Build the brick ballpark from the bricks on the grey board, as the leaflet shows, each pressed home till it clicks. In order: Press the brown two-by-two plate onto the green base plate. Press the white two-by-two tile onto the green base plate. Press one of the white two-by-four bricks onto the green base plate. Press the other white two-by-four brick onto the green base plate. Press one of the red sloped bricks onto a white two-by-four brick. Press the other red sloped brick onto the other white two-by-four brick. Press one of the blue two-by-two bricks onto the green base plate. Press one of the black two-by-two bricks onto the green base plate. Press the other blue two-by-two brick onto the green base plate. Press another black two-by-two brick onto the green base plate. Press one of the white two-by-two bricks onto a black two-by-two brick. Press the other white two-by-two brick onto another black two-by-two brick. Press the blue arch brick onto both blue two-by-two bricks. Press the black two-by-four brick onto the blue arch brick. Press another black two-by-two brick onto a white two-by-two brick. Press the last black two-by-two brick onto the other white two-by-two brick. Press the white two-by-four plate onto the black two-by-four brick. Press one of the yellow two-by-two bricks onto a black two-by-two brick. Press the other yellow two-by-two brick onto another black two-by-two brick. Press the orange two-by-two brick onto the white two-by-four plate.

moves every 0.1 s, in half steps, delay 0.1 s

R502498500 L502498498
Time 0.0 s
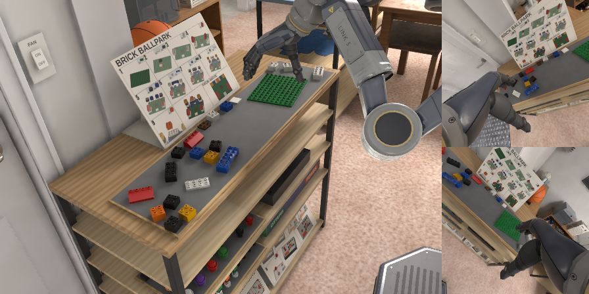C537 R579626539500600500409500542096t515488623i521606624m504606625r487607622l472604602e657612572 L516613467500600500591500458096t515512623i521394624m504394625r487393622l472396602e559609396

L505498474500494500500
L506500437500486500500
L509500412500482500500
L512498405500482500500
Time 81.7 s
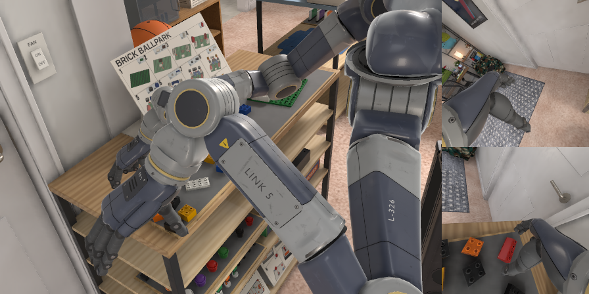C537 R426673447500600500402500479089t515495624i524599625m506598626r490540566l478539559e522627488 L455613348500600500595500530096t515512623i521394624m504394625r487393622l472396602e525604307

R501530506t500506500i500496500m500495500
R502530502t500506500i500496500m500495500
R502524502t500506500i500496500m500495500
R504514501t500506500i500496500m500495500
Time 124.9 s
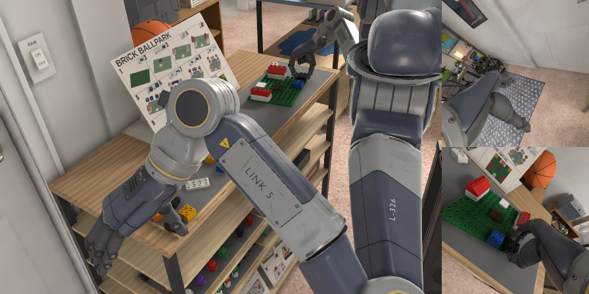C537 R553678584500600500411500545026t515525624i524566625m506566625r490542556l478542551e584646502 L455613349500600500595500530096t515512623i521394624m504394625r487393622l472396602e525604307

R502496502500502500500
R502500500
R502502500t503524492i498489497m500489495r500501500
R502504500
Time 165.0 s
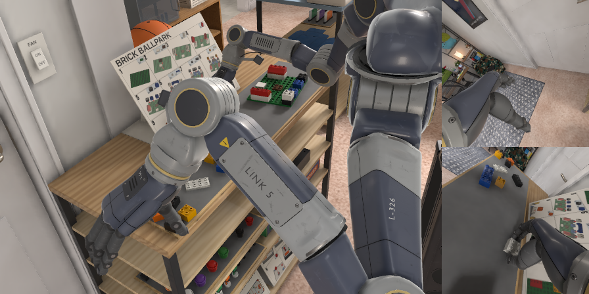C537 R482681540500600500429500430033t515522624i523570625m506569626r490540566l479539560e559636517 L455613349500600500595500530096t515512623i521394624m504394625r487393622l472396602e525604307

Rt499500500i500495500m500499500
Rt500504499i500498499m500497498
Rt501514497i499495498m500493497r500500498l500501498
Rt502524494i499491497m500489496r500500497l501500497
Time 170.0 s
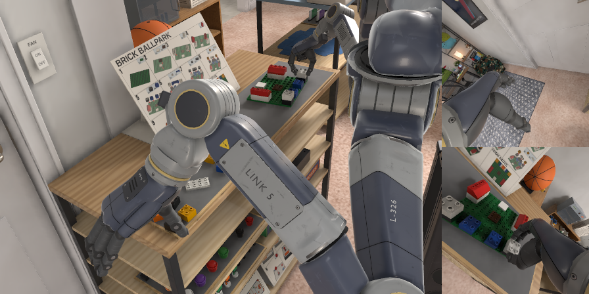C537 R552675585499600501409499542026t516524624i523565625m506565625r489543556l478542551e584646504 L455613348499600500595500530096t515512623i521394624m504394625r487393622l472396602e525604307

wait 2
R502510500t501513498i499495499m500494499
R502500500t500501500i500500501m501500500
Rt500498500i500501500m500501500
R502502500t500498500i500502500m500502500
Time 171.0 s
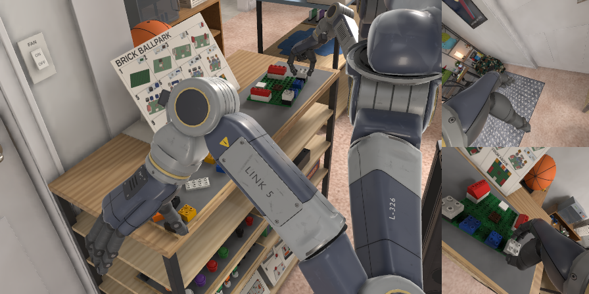C537 R552675585500600500409500542037t515519624i523571626m506570625r489543556l478542551e584646504 L455613349499600500595500530096t515512623i521394624m504394625r487393622l472396602e525604307

R502462500t500494500i500509500m500509500r500499504l501499506
R493456489500492500500
R479464470500478500500r500500502l501499504
R460474448500468500500r500500502
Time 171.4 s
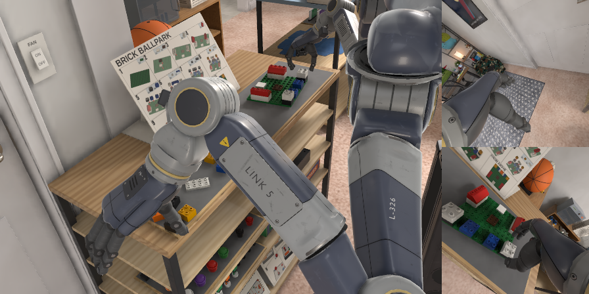C537 R552669584500600500408500540055t515512624i523581625m506581625r490540562l479540557e584645506 L455613349499600500595501530096t515512623i521394624m504394625r487393622l472396602e525604307

R445484428500464500500r500500502
R439490417498464500500r500500502e495510477
R436492416498464500500r500500502
R436494416500462500500r500500502
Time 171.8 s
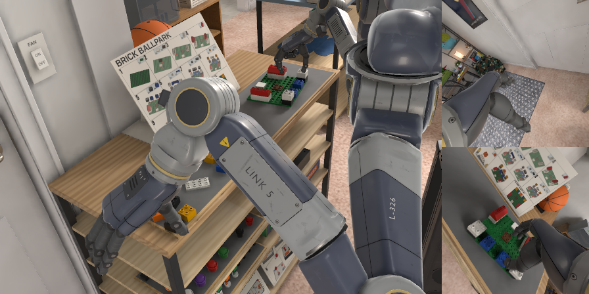C537 R541665570500600501401500516057t515511624i523582625m506583625r490540564l479539559e583646502 L455613349500600500595500531096t515512623i521394624m504394625r487393622l472396602e525604307

R436496414500462500500
R436496416498464500500
R436498416498464500500
R436498416498464500500
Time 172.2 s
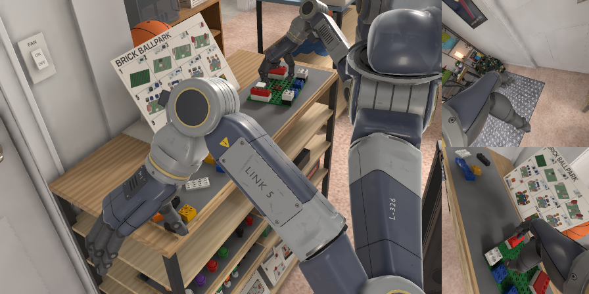C537 R526664551500600501401500488057t515511624i523582625m506583625r490540566l479539559e580648498 L455613349499600500595500530096t515512623i521394624m504394625r487393622l472396602e525604307

R436500416498464500500
R436500416500464500500
R436502416500464500500
R436502416498464502500
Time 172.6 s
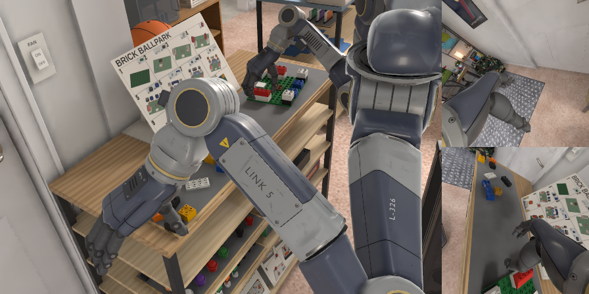C537 R511664532501600500408501461057t515511624i523582625m506583625r490540566l479539559e577649496 L455613349499600500595500530096t515512623i521394624m504394625r487393622l472396602e525604307

R436502416498464502500e484494518
R437504418500464500500
R437506418500464500500
R436506416498464502500
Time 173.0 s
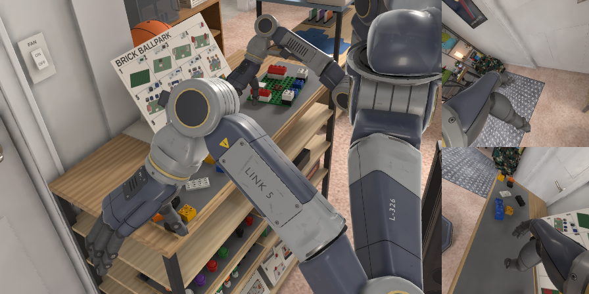C537 R497664514501600501422501437057t515511624i523582625m506583625r490540566l479539559e573648499 L455613349500600500595500530096t515512623i521394624m504394625r487393622l472396602e525604307

R436508416498464502500
R439510419500468502500
R439512421500476500500
R445516430498486500500
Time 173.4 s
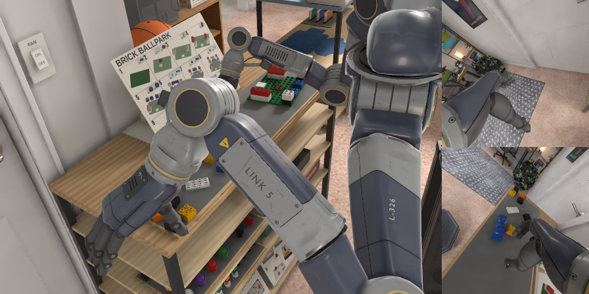C537 R483666495501600501442501419057t515511624i523582625m506583625r490540566l479539559e563645504 L455613349499600500595500530096t515512623i521394624m504394625r487393622l472396602e525604307

R456518440498494502500
R471522461
R486524483
R497518497
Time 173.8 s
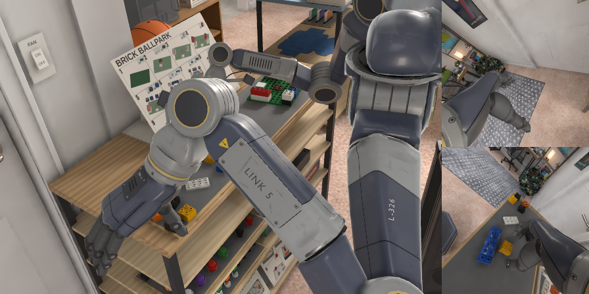C537 R472671482501600501448501415057t515511624i523582625m506583625r490540566l479539559e555643504 L455613348500600500595500530096t515512623i521394624m504394625r487393622l472396602e525604307

hold
hold
hold
hold
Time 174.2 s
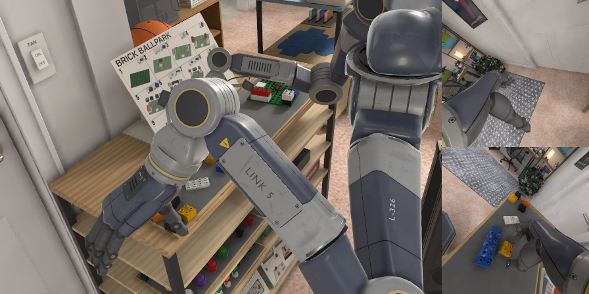C537 R472673482500600500447500415057t515511624i523582625m506583625r490540566l479539559e555643503 L455613349499600500595500530096t515512623i521394624m504394625r487393622l472396602e525604307

hold
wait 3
R504510501t500505500i500495500m500495500
R506522501
R504528499t500505500i500495500m500495500
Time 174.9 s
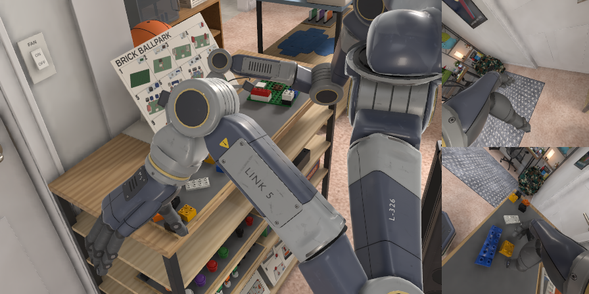C537 R472675482500600500447500415052t515513624i523580625m506580625r490540566l479539559e556643503 L455613349500600500595500530096t515512623i521394624m504394625r487393622l472396602e525604307

R502528500t500504500i500495500m500495500
R502522502t500504500i500495500m500495500
R502514502t499504500i500495500m500495500
Rt499504500i500495500m500495500
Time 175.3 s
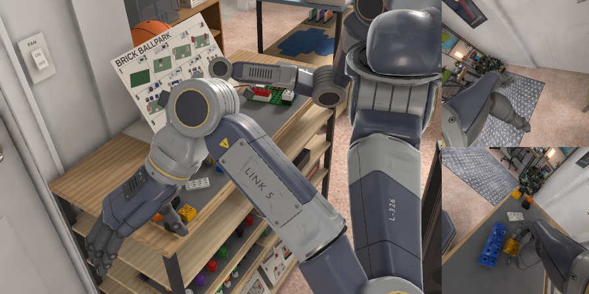C537 R472680482500600500447500415040t516518624i523573625m506574625r490540566l479539559e557644502 L455613349500600500595500530096t515512623i521394624m504394625r487393622l472396602e525604307

Rt500504500i500495500m500495500
Rt500504500i500495500m500495500
Rt500504500i500495500m500495500
Rt500504500i500495500m500495500
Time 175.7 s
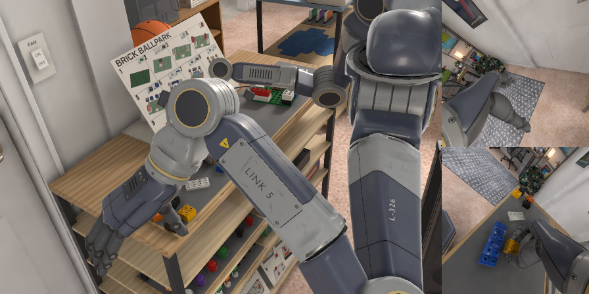C537 R472680481500600500447500415030t515522624i523567626m506568626r490540566l479539559e557644501 L455613348500600500595500530096t515512623i521394624m504394625r487393622l472396602e525604307

Rt500504499i500498499m500498499
Rt501514497i499494498m500495497r500500498l500500498
Rt502523494i499491497m500491496r500500497
Rt502524493i499489497m499489496r500500497l501500497
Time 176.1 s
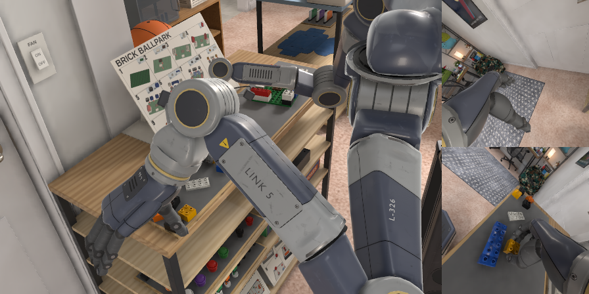C537 R472680481500600500447500415028t515524624i523566625m506566625r490540565l479539558e557644501 L455613348500600500595500530096t515512623i521394624m504394625r487393622l472396602e525604307

Rt502524493i499487497m499488496r500500497
R502496502r500500497l501501497
R502476502i498487496r500500497e496494511
R501456504r500500497l500500498e492490518
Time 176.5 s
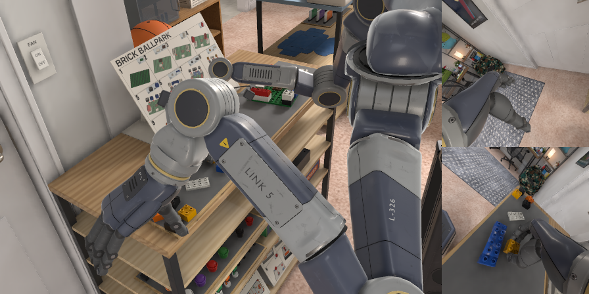C537 R472680482500600500447500415026t515524624i524565626m506566625r490540561l479540555e557644501 L455613349500600500595500530096t515512623i521394624m504394625r487393622l472396602e525604307

R493458516r500501497l500500498
R486474528
R484508530
R487538525t503525492r500501498l500501499
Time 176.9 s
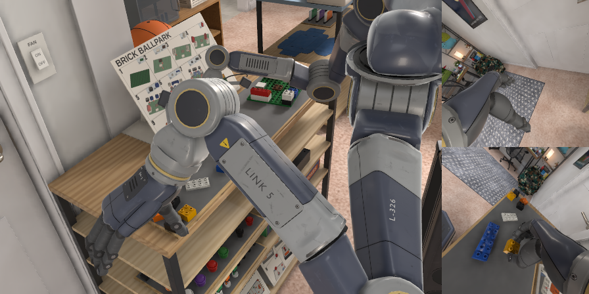C537 R470673485500600500447500415026t515524624i523565625m506566625r490541558l479540553e554642506 L455613348499600500595500530096t515512623i521394624m504394625r487393622l472396602e525604307

R495540515
R501528506
Rr499501499l500501499
R502502500
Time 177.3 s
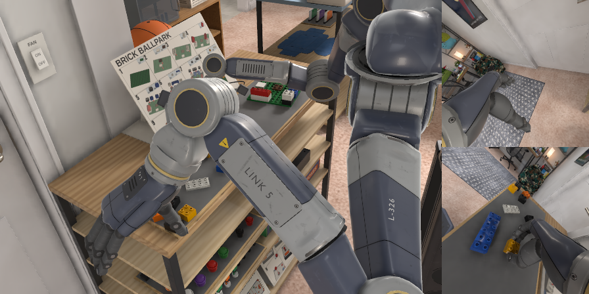C537 R468680488501600500447500415026t515525624i523565625m506566625r490542557l478541552e554642506 L455613349500600500595500530096t515512623i521394624m504394625r487393622l472396602e525604307

R502500500
hold
Rt501518495i499490497m500491497r500501500
Rt500506499i500497499m500497499
Rt500499500i500501500m500501500r500499500
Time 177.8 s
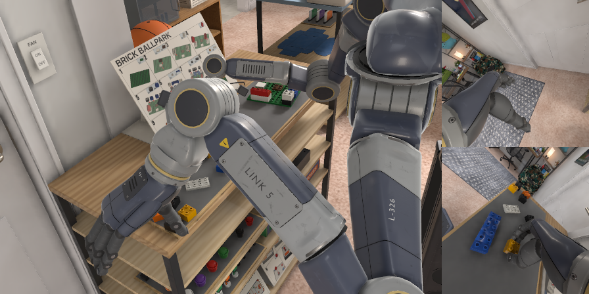C537 R468680488500600500447500415027t515524624i523566625m506566625r490543556l478542551e554642505 L455613349500600500595500530096t515512623i521394624m504394625r487393622l472396602e525604307

Rt500498500i500502500m500502500r500499500
Rt500497500i500503500m500503500
Rt500497500i500504500m500504500
Rt500493500i500510500m500509500r500500503l500498504
Rt500495500i500508500r500499504l500499503
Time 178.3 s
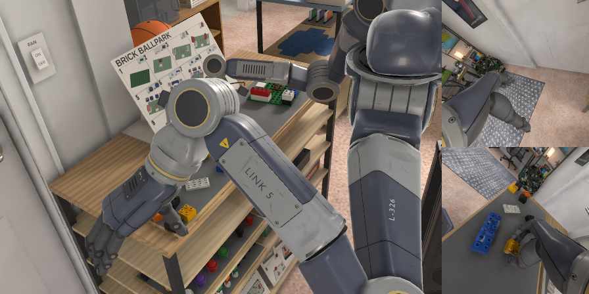C537 R468681488500600500447500415034t515521624i524569625m506570625r490542556l478542551e554642505 L455613349500600500595500530096t515512623i521394624m504394625r487393622l472396602e525604307

Rt500497500r500499507l501498506
Rl501499504
Rr500500504l501499504
Rr500500502
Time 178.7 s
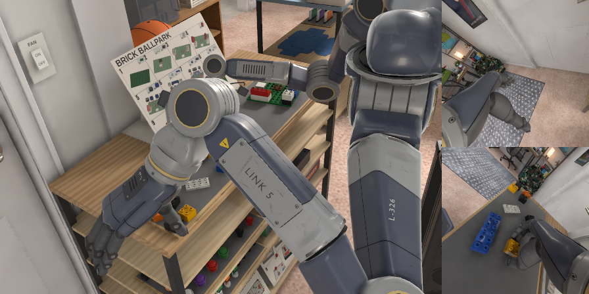C537 R468681488500600500447500415046t515516624i524577626m506577626r490540563l478539557e554642505 L455613349500600500595500530096t515512623i521394624m504394625r487393622l472396602e525604307

Rr500500502l500500502
R502498502
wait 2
R502496500
R502484500
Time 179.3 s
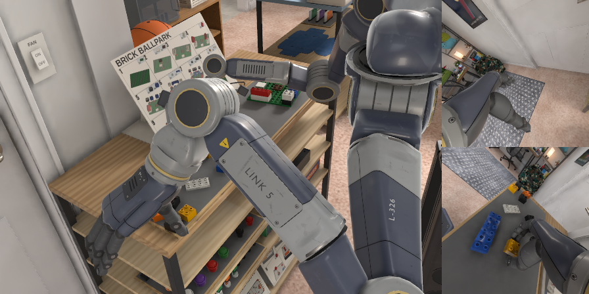C537 R468680488500600500447500415047t515516624i524577626m506577626r490541566l478539560e554642505 L455613349500600500595500530096t515512623i521394624m504394625r487393622l472396602e525604307

R502470502
R502452502
R502442502
R502460500
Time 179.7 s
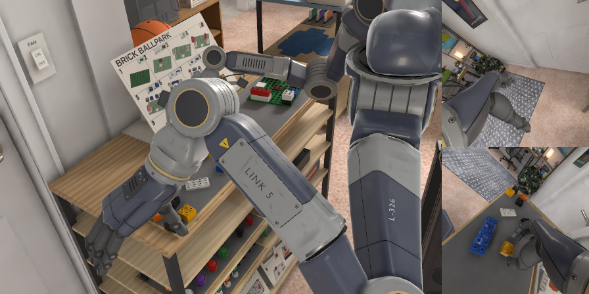C537 R468673488500600500447500415047t515516624i524577626m506577626r490541566l478539560e553641506 L455613349500600500595500530096t515512623i521394624m504394625r487393622l472396602e525604307

R502486500
hold
R502500502
R504498501500502500500t500496500i500504500m500504500
R508496498500516500500t500495500i500506500m500506500
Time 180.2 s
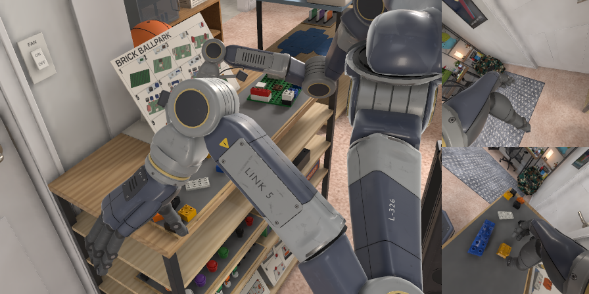C537 R468669488500600500447500415047t515516624i524577626m506577626r490541566l478539560e552640508 L455613349500600500595500530096t515512623i521394624m504394625r487393622l472396602e525604307

R513494493498530502500i500505500
R514494491498536502500
R517494492500538500500
R517496492500538500500
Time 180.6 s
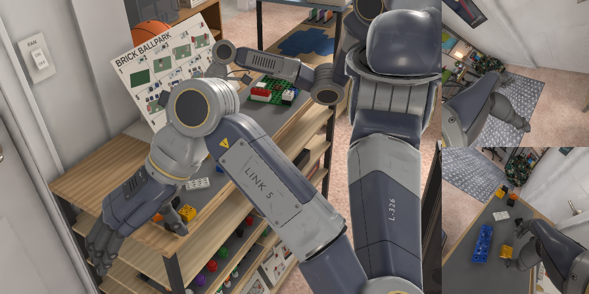C537 R470668486500600500430499429057t515511624i524583626m506583625r490541566l478539560e557644503 L455613349500600500595500530096t515512623i521394624m504394625r487393622l472396602e525604307

R516498490500536500500
R516498490500536500500
R516500490500538500500
R517500492500538500500
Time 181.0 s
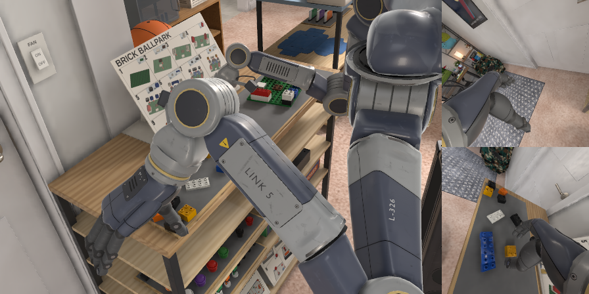C537 R474668484500600500413500451057t515511624i524583626m506583625r490541566l478539560e564648496 L455613349500600500595500530096t515512623i521394624m504394625r487393622l472396602e525604307

R518500490502536500500
R516500490502536500500
R516500490500536500500
R517500492500536500500
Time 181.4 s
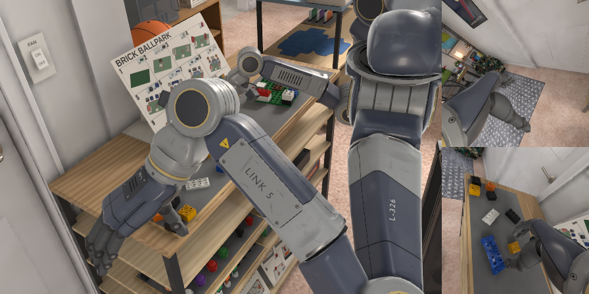C537 R477668482500600500402500478057t515511624i524583626m506583625r490541566l478539560e570651488 L455613348500600500595500530096t515512623i521394624m504394625r487393622l472396602e525604307

R517500492500536500500
R517502492500538502500
R516504490500538502500
R516504490500536500500
